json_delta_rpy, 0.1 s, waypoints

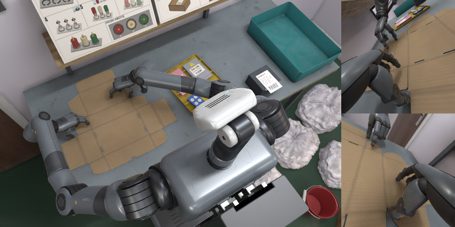R 635 76 24, 0 19 -98, 49 85 17, 50, tips 16 1 123, 28 92 125, 6 44 75, -13 40 67. L 565 322 23, -1 -19 -98, -32 93 -17, 49, tips 17 -2 123, 28 -91 125, 6 -44 75, -13 -40 67. Base. Camera -57 227 1189, 37 -24 -90, -50 -87 3

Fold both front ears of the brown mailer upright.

{"right": {"position": {"x": -13.1, "y": 12.2, "z": -0.1}, "rotation": {"roll": 0.2, "pitch": 0.0, "yaw": -0.1}, "grip": 0.51, "thumb": {"thumb_x": 2.3, "thumb_y": 0.7, "thumb_z": 0.1}, "index": {"index_x": -0.2, "index_y": -0.1, "index_z": 0.1}, "middle": {"middle_x": 0.0, "middle_y": 0.1, "middle_z": 0.2}, "ring": {"ring_x": 0.2, "ring_y": -0.2, "ring_z": 0.2}}, "left": {"position": {"x": -12.4, "y": 11.7, "z": -0.2}, "rotation": {"roll": -0.1, "pitch": 0.2, "yaw": 0.0}, "grip": 0.52, "thumb": {"thumb_x": 0.5, "thumb_y": 1.5, "thumb_z": 0.0}, "index": {"index_x": -0.2, "index_y": 0.5, "index_z": 0.1}, "middle": {"middle_x": 0.0, "middle_y": 0.1, "middle_z": -1.7}, "ring": {"ring_x": 0.0, "ring_y": 0.0, "ring_z": 0.1}}, "base": {"forward": 0.3, "left": 0.0, "turn_left": 0.0}}
